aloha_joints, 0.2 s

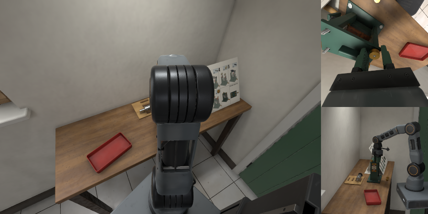R joints 44 4 115 0 60 113, 327 -257 965, 0 -1 -100, -40 91 0, 33. Torso joints 414. Base. Head -45 46. Camera -3 109 1443, 49 -49 -72, -71 -70 0
[0.763, 0.074, 2.011, -0.005, 1.054, 1.964, 0.35, 0.414, 0.000, 0.000, 0.000, -0.790, 0.801]

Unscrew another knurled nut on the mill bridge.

[0.763, 0.074, 2.011, -0.006, 1.056, 2.453, 0.35, 0.414, 0.000, 0.000, 0.000, -0.789, 0.801]
